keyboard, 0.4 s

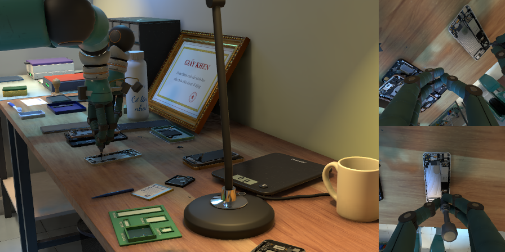R -220 333 1204, 0 100 0, 57 -1 -82, 3, tips 0 -9 145, 12 9 146, -12 13 145. L -231 335 1341, -20 95 -23, -33 -29 -90, 0, tips 0 6 145, 12 -4 146, -12 -3 146. Base. Camera 391, -1 25 97, 100 2 0

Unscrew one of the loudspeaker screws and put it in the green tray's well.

R> f3 x3 thumb 0 -7 4 index 0 6 2 middle 0 4 3
